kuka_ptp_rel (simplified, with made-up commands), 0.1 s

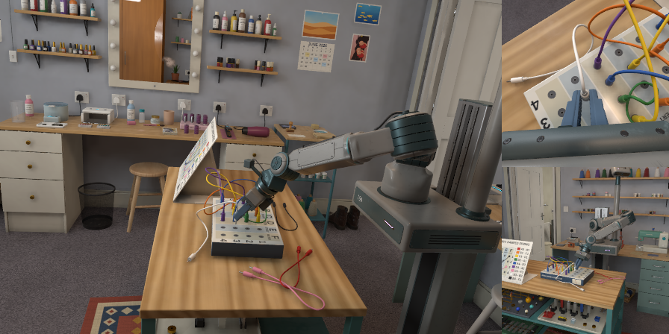R joints -60 74 -68 120 110 32 -39, 582 -4 897, 48 -31 -82, -55 -84 0, 11. Torso joints 590. Base. Camera 774 1093 1393, -18 -94 -29, -98 16 9

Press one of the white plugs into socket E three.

PTP_REL {A1 0.11, A2 0.25, A3 0.11, A4 0.02, A5 0.50, A6 0.10, A7 -0.35}
GRIP(0.5)
